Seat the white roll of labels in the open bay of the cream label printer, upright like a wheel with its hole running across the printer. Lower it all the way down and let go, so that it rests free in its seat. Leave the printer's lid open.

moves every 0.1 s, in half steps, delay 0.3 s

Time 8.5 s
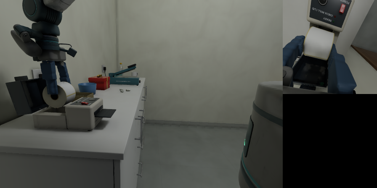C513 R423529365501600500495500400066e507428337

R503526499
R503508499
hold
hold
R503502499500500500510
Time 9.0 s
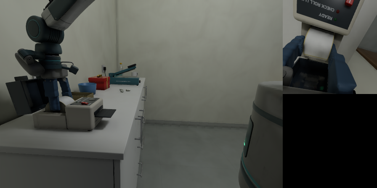C513 R423542365500600501494501400066e504436338

R503502499500500500508
hold
hold
R504494498499500502516
R503490495
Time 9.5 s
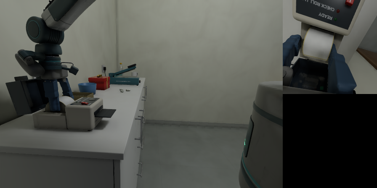C513 R423542365500600501494501400074e504436338

R503478495500500500500
R503458495
R502434497
R504410498
R504398498
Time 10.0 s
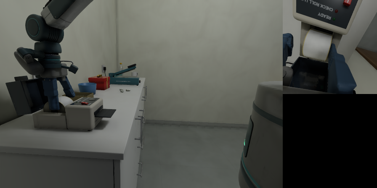C513 R423540365500600500494500400090e504435337

R503396495
R502412497
R504436498
R503462499
hold
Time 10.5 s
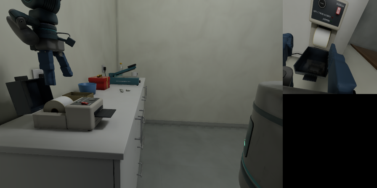C513 R423517364500600501494501400090e509423335

hold
hold
hold
hold
R504496500
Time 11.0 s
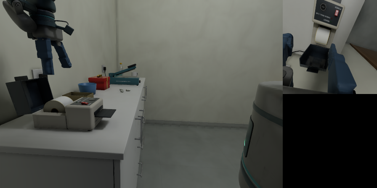C513 R423510364500600500494500400090e510420335

hold
hold
hold
hold
hold
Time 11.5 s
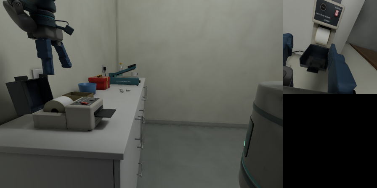C513 R423510364500600500494500400090e510420335

hold
hold
hold
hold
hold
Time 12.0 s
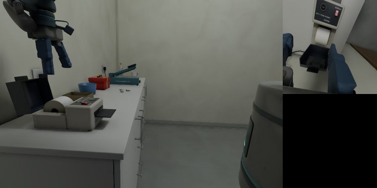C513 R423510364500600500494500400090e510420335

done
